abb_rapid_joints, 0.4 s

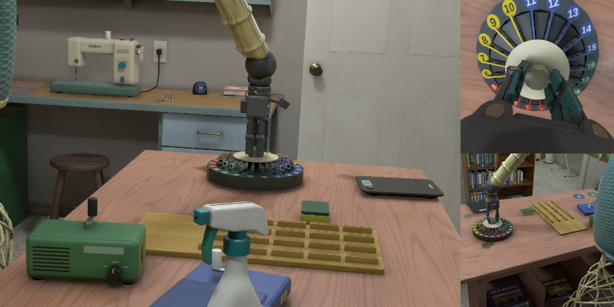R joints 110 -15 9 72 -6 -37 57, 854 37 857, 0 1 -100, -58 -81 -1, 42. Torso joints 763. Base. Camera -16 -1784 1271, 39 90 -21, 92 -39 4
MoveAbsJ [109.8,-15.0,9.3,71.6,-5.5,-37.5,57.0], vmax, fine, tool0;
g_MoveTo 42.0;
Set_torso [762.8];
Set_base [0.0,0.0,0.0];

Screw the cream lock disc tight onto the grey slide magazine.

MoveAbsJ [110.1,-16.1,7.8,71.8,-2.8,-37.2,87.3], vmax, fine, tool0;
g_MoveTo 26.2;
Set_base [-0.1,0.0,0.0];
